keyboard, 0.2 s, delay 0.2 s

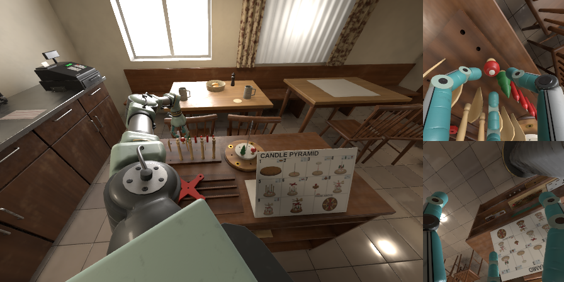R 429 279 -45, 0 100 0, -56 0 83, 142, tips 0 -82 147, 71 41 147, -71 41 147. L -190 572 711, 6 100 3, 9 -3 99, 44, tips 0 30 147, 26 -15 146, -26 -15 147. Base. Head 56 41. Camera 671, 0 66 75, 100 0 0

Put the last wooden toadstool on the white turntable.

L> x1
